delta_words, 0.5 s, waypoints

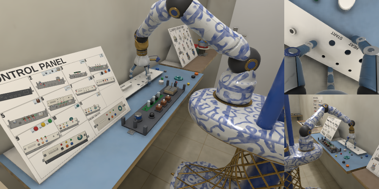R 17 407 967, 6 99 11, -51 13 -85, 108, tips 0 -51 147, 60 29 147, -61 30 148. Base. Camera 433, 2 48 88, 100 -3 0

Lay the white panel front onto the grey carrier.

R left 1 near 4 tipaway 0 close 15t500501500i485497501m515497501 B500500500
